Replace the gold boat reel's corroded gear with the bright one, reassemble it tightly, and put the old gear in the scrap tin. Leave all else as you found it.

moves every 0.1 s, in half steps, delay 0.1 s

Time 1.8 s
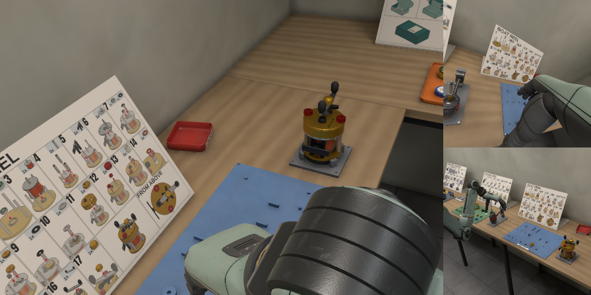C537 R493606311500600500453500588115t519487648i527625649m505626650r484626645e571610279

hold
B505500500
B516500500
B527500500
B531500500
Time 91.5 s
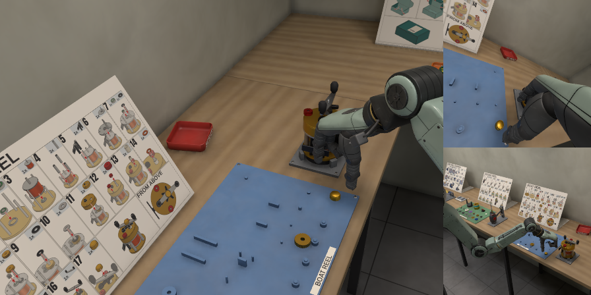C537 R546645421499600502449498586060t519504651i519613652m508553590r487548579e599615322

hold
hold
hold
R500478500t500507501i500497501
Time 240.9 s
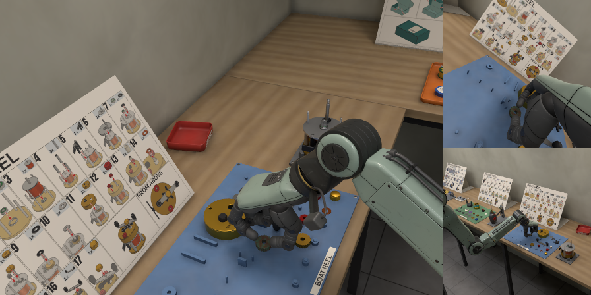C537 R506653380500600500412500548011t522534629i524576631m508554575r487551567e592618309

R500528500
hold
hold
hold
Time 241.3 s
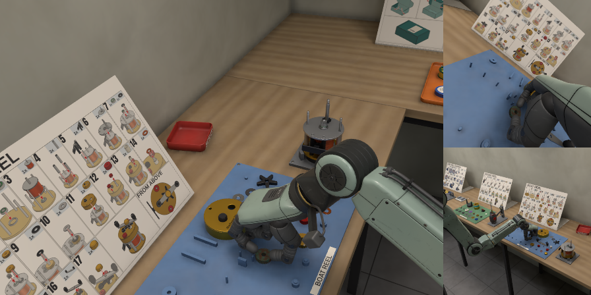C537 R506659380500600500412500548011t522534629i524576631m508554575r487551567e593618308

Rt500502499i500496498
Rt500501499i500498499
Rt500499500i500501500
hold
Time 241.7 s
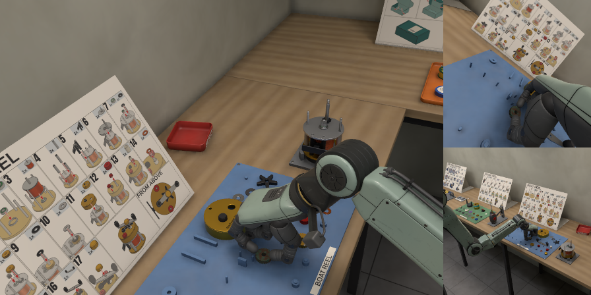C537 R506659380500600500412500548012t522534629i523576631m508554575r487551567e593618308

Rt500498500i500501500
Rt500497500i499505500m500499505r500498504
Rt500496500i499506500m500499507r500497507
Rt500498499i499505499m500500507r500497508
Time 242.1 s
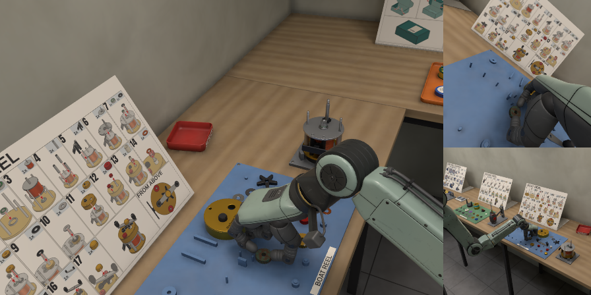C537 R506659380500600500412500548014t522532629i523578631m508554577r487551568e593618308

Ri500502499m500500507r500499507
Rt500501500m500500506r500500505
R502498500m500499505
R502480500500502500500r500500502
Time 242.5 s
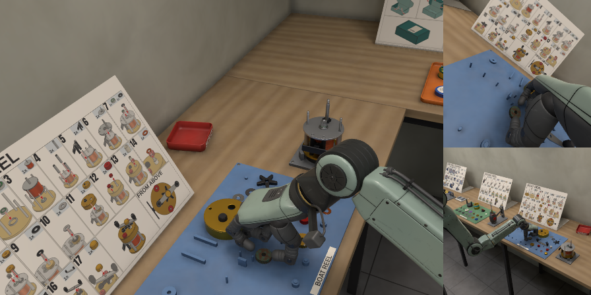C537 R506659380500600500412500548018t522530629i523582630m508553586r487548578e593618308

R504460500500504500500m500500502
R513458505500514500500m500500501
R523468509498526500500
R531484511498532498500
